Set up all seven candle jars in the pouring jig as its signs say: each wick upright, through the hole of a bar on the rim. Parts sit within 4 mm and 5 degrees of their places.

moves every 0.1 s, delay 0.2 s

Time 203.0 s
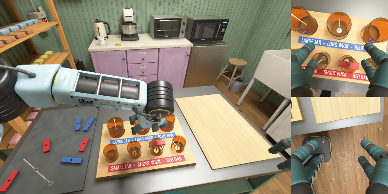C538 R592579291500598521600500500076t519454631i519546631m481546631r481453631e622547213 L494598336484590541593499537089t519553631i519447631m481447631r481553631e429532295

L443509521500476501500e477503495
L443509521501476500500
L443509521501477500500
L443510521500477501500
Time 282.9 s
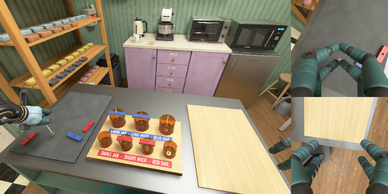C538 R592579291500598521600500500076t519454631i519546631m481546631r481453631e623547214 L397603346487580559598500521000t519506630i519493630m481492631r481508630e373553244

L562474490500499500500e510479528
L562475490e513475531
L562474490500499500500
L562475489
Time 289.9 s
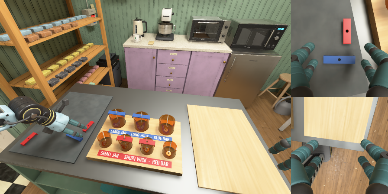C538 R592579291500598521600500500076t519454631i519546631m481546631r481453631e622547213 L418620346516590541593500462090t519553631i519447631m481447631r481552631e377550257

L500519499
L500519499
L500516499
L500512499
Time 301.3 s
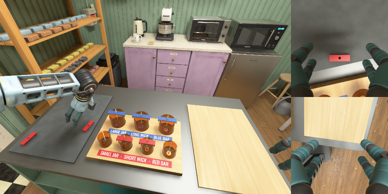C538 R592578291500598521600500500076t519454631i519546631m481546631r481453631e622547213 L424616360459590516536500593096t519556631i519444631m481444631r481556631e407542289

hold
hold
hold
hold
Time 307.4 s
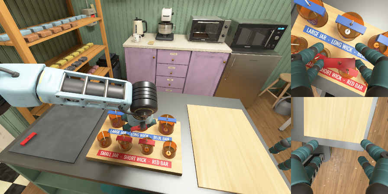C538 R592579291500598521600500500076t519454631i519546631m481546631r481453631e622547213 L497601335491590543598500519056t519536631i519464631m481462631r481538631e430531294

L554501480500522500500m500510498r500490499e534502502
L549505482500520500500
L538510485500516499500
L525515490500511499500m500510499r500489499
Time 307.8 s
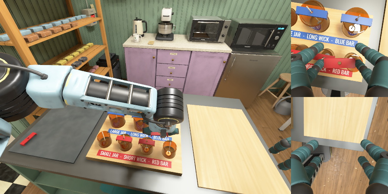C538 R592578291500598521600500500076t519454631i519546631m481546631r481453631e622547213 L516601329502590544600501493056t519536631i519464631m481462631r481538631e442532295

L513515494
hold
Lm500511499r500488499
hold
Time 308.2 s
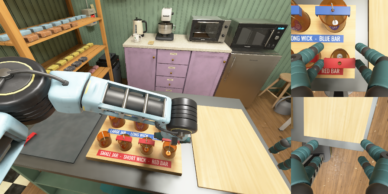C538 R592578291500598521600500500076t519454631i519546631m481546631r481453631e622547213 L524606326507590543599501484056t519536631i519464631m481462631r481538631e447534296

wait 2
Lm500512500r500487499
hold
L498500499r500487499
Lm500513499
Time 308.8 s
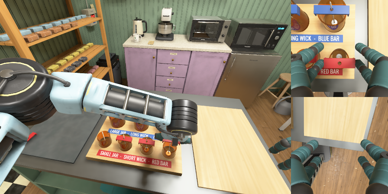C538 R592578291500598521600500500076t519454631i519546631m481546631r481453631e622547213 L524606326507590543599500484056t519536631i519464631m481462631r481538631e447535296

Lr500487499
L499499499
Lm500514499
Lr500486499
Lm500514498r500486498
L499500499m500515498
L498502498
L498503498r500485498
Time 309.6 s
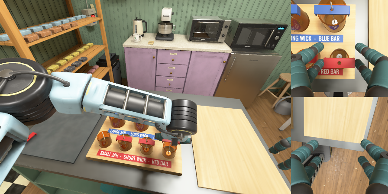C538 R592578291500598521600500500076t519454631i519546631m481546631r481453631e622547213 L524606326507590543599500484056t519536631i519464631m481462631r481538631e446535296

L498505498
L499506499
L499508499m500516498
L500510499
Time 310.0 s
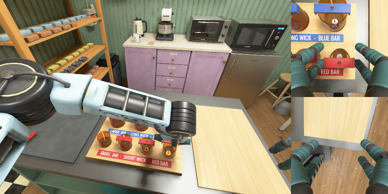C538 R592578291500598521600500500076t519454631i519546631m481546631r481453631e622547213 L523608326507590543599500484056t519536631i519464631m481462631r481538631e446535296

L500512499m500516497
L500512499r500484497
L499511499
L499509499m500517497
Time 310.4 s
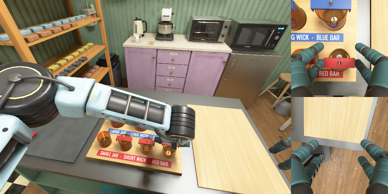C538 R592578291500598521600500500076t519454631i519546631m481546631r481453631e622547213 L524612326507590543599500484056t519536631i519464631m481462631r481538631e447537297

L499508499
hold
Lr500483498
hold
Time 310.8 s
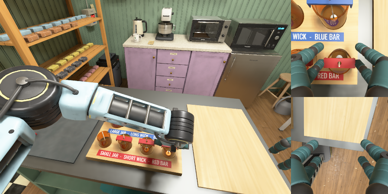C538 R592578291500598521600500500076t519454631i519546631m481546631r481453631e622547213 L524615326507590543599500484056t519536631i519464631m481463631r481538631e448539297

Lm500517497
Lr500482497
Lm500518497
hold
hold
Lr500481498
hold
hold
Lr500481497
Lr500480497
Lm500519498
hold
hold
Lm500519497
Lr500479497
Lr500479496
Lm500520497
hold
Lr500479496
hold
Lm500520496
Lm500521496
Lr500478496
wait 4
Lm500522496
hold
hold
hold
Lm500522495r500477495
hold
Lm500523495
hold
hold
hold
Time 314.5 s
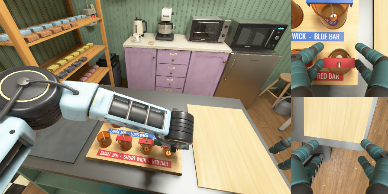C538 R592578291500598521600500500076t519454631i519546631m481546631r481453631e622547213 L524615326507590543599500484056t519536631i519464631m481463631r481537631e448539297

hold
Lm500524495r500477495
hold
hold
hold
Lm500525495
Lr500476495
hold
hold
hold
Lm500526495
hold
hold
hold
hold
Lm500527495
hold
Lr500475495
hold
hold
hold
hold
Lm500528494
hold
hold
hold
hold
Lr500474495
hold
Lm500529494
hold
hold
hold
Lr500473494
hold
hold
hold
hold
Lr500472494
hold
hold
hold
Lm500529493r500472493
hold
Lr500471493
hold
hold
hold
hold
hold
hold
Lr500470493
hold
Lr500470492
hold
Lm500530493
hold
hold
hold
Lr500469492
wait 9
Lm500531492r500468491
hold
hold
hold
hold
hold
hold
Lt500502500i500499500m500530493
Lt500511500i500489500m500521497r500478496
Lm500519498r500480497
Lm500517498r500481497
Lm500516498r500483498
Lm500515499r500485499
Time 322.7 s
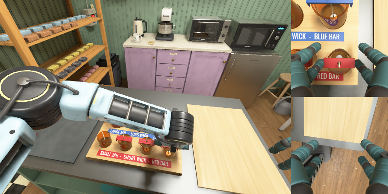C538 R592578291500598521600500500076t519454631i519546631m481546631r481453631e622547213 L524615326507590543599500484075t519546631i519454631m481462632r481537631e448539297

Lm500513499r500487499
Lm500511499r500489499
Lm500510499r500491499
Lm500508500r500492500
Lm500506500r500494500
Lm500505500r500496500
Lm500503500r500497500
Lm500502500r500499500
Lm500500499r500501500
Lm500499499r500502500
Lm500498500r500503500
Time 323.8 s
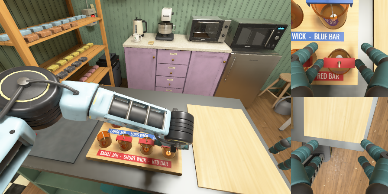C538 R592578291500598521600500500076t519454631i519546631m481546631r481453631e622547213 L524615326507590543599500484077t519547631i519453631m481461632r481539632e448539297

Lm500496500r500504500
Lm500494500r500506500
Lm500494500
hold
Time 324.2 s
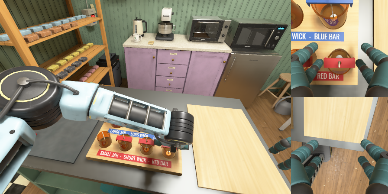C538 R592578291500598521600500500076t519454631i519546631m481546631r481453631e622547213 L524615326507590543599500484077t519547631i519453631m481457631r481543632e448539297

Lr500502499
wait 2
L499489499
L498477499
L496461499
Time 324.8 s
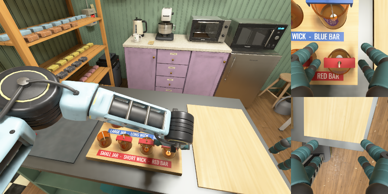C538 R592578291500598521600500500076t519454631i519546631m481546631r481453631e622547213 L524615326507590543599500484077t519547631i519453631m481453631r481547631e448538297

L491453499500499500500
L474456501500493500500
L456466503500488500500
L441481505500484500500
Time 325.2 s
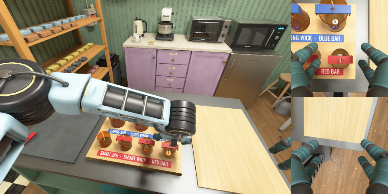C538 R592578291500598521600500500076t519454631i519546631m481546631r481453631e622547213 L520600326506590543599500486077t519547631i519453631m481453631r481547631e443532295

L435493505500483500500e454489491
L432502505500482500500
L432506505500482501500
L432507505500481501500
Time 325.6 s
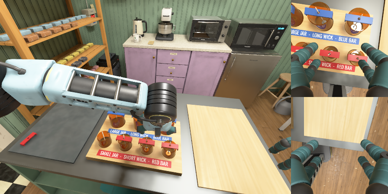C538 R592578291500598521600500500076t519454631i519546631m481546631r481453631e622547213 L503595328500590544600499502077t519547631i519453631m481453631r481547631e427528292

L431508506500481501500
L431508506499482501500
L431509505499482501500
L431509505500482501500e460506478
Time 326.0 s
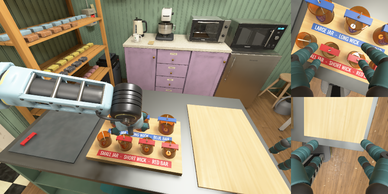C538 R592579291500598521600500500076t519454631i519546631m481546631r481453631e622547213 L479598330490590543597499524077t519547631i519453631m481453631r481547631e411529287

L431509505500482501500e462507476
L431508505500482500500e464508474
L431508505500482500500
L431508505500481501500
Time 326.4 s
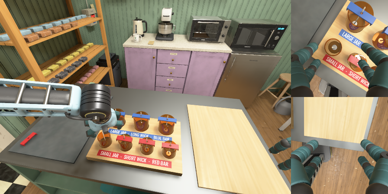C538 R592579291500598521600500500076t519454631i519546631m481546631r481453631e622547213 L453601333481590539589499545077t519547631i519453631m481453631r481547631e397532279

L431508506500481501500
L432508506500482501500
L432509505500482501500
L432509505500482501500
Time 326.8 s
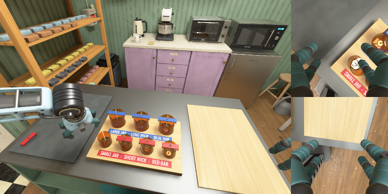C538 R592579291500598521600500500076t519454631i519546631m481546631r481453631e622547213 L432604335474590535579499562077t519547631i519453631m481453631r481547631e386537269

L431509505500482501500
L431508506500482501500
L431508505500482501500
L431508505500482501500
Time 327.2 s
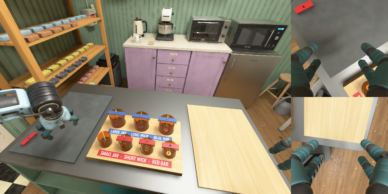C538 R592579291500598521600500500076t519454631i519546631m481546631r481453631e622547213 L409606337467590528564499577077t519547631i519453631m481453631r481547631e380542261

L431509505500482501500
L432510506500482501500e496512495
L434513505500482501500e498512499
L441517504500484501500
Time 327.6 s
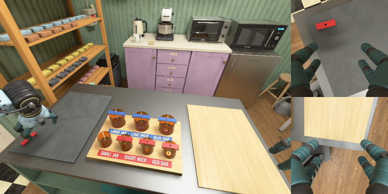C538 R592579291500598521600500500076t519454631i519546631m481546631r481453631e622547213 L386609339462590520546500589077t519547631i519453631m481453631r481547631e378546258

L450521503500486501500
L466523502501490501500
L480522501
L491515500
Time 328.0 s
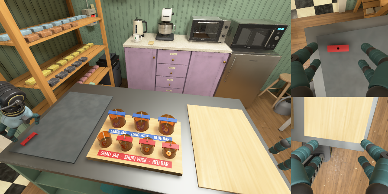C538 R592579291500598521600500500076t519454631i519546631m481546631r481453631e623547213 L365616341459590512528500596077t519547631i519453631m481453631r481547631e378550260

L497507499
L500502499500500501500
hold
hold
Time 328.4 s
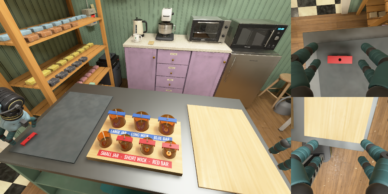C538 R592579291500598521600500500076t519454631i519546631m481546631r481453631e623547213 L363620341458590512526500597077t519547631i519453631m481453631r481547631e379551261

hold
hold
L501499499
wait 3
L500507499r500499500
L500514500t500492500i500512500m500512500r500487500
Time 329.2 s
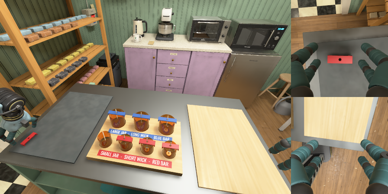C538 R592579291500598521600500500076t519454631i519546631m481546631r481453631e622547213 L363620341458590511526500597077t519547631i519453631m481453631r481547631e379551261

L500519500t500497500i500503500m500503500r500497500
L500518500500501500500t500488499i500517499m500517499r500482499
L499516499t500502500i500497500m500497500r500504500
L500512499
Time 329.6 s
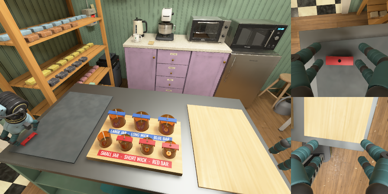C538 R592579291500598521600500500076t519454631i519546631m481546631r481453631e623547213 L363627341458590511527500596059t519539631i519463631m481463631r481536631e379552262

L500508498i500492500m500491500r500510500
hold
Lm500498500r500502500
hold
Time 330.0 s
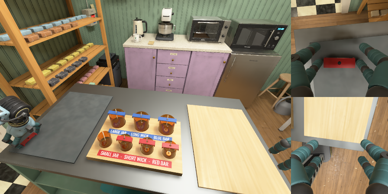C538 R592579291500598521600500500076t519454631i519546631m481546631r481453631e622547213 L363629341458590512527500596071t519544631i519457631m481457631r481544631e380553263

Lm500499499
Lt500496500i500504500m500504500r500495500
hold
Lt500495500i500504500m500505500
Lt500495500i500505500m500505500r500495500
Lm500505500r500495500
